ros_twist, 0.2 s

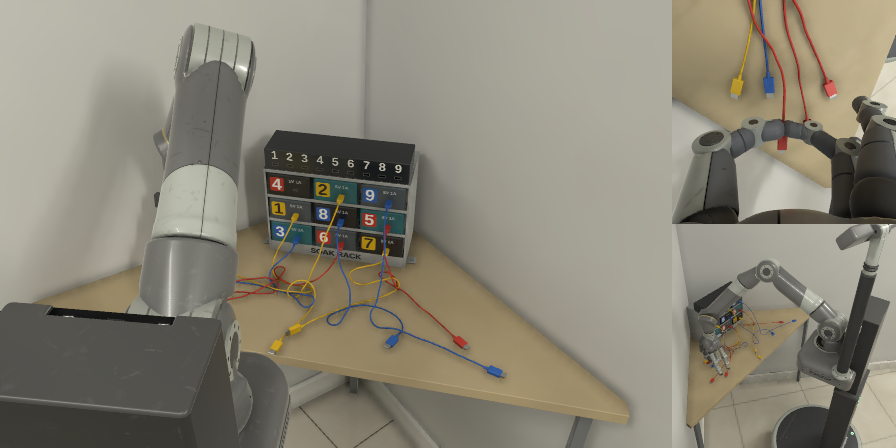R 626 219 77, -3 7 -100, -99 16 4, 0, tips 0 -11 158, 30 95 176, 0 8 160, -30 104 173. Base. Camera -419 -239 955, 80 10 -59, 12 -99 -1

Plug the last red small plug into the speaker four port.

twist: {linear: {x: 0.032, y: -0.175, z: 0.085}, angular: {x: 0.09, y: -0.02, z: -1.25}}
gripper: {position: 0.000}
thumb: {thumb_x: 0.000, thumb_y: 0.022, thumb_z: -0.020}
index: {index_x: 0.000, index_y: 0.000, index_z: 0.000}
middle: {middle_x: 0.000, middle_y: -0.030, middle_z: -0.034}
ring: {ring_x: 0.000, ring_y: 0.000, ring_z: 0.000}
cmd_vel: {linear: {x: 0.000, y: 0.000}, angular: {z: 0.00}}
